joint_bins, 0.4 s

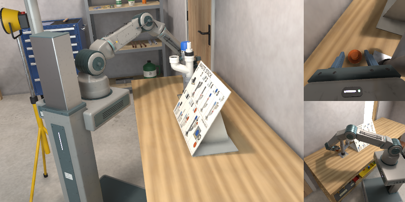R joints 12 66 -16 73 141 -53 122, 573 -370 52, -29 -64 -71, -91 42 0, 62. Torso joints 549. Camera -944 -936 693, 78 48 -41, 49 -87 -7

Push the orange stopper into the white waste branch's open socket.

128 128 128 128 128 128 128 51 128
